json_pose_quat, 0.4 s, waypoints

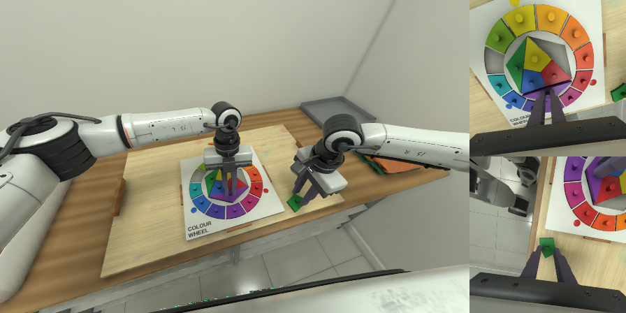R 357 -252 64, 0 0 -100, 98 17 0, 32. L 410 -32 57, -21 0 -98, -2 -100 0, 12. Base. Camera 148 -11 522, 66 -9 -74, -14 -99 0
{"right": {"position": [0.357, -0.252, 0.064], "rotation": [0.002, 0.643, 0.766, 0.000], "gripper": 0.032}, "left": {"position": [0.410, -0.032, 0.057], "rotation": [0.000, -0.994, 0.009, 0.104], "gripper": 0.012}, "base": [0.000, 0.000, 0.000]}

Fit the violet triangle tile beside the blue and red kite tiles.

{"right": {"position": [0.357, -0.252, 0.040], "rotation": [0.002, 0.642, 0.767, 0.001]}, "left": {"position": [0.410, -0.032, 0.047], "gripper": 0.000}, "base": [0.000, 0.000, 0.001]}
